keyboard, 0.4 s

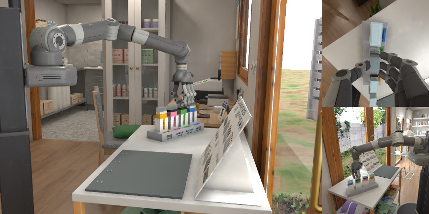R 118 269 1701, 4 100 -4, 73 -5 -68, 21, tips 0 -24 175, 30 19 178, 0 20 178, -30 20 178. Base. Camera 438, 0 17 99, 100 -1 0

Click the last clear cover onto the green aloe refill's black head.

> f1 z6 thumb 0 -20 5 index 0 14 3 middle 0 14 3 ring 0 12 2
